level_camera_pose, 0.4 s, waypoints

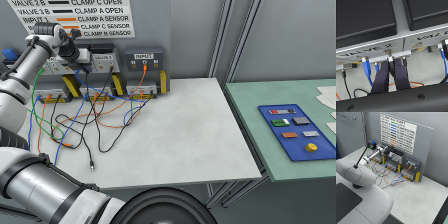R -364 379 599, -3 86 50, 100 0 7, 13. Base. Head -4 48. Camera 603, 0 74 67, 100 0 0
R409595400497586550600500507013 B500500500 E500500

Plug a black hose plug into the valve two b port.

R409595403497586551600500507001
